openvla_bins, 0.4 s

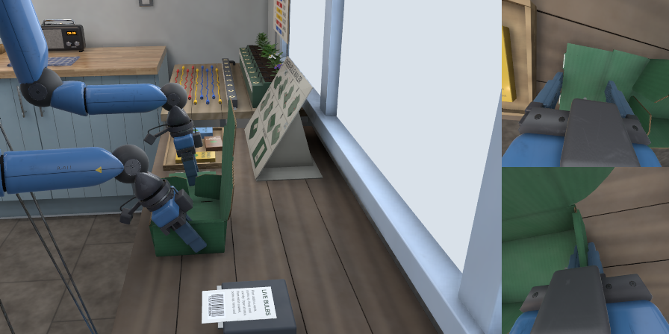R -111 158 1012, 55 73 39, 10 41 -91, 13. L -160 22 1328, 20 92 35, 13 33 -94, 82. Base. Camera 1447, -1 -91 -41

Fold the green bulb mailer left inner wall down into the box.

128 128 128 128 128 128 11 123 104 107 123 147 97 218 128 128 128
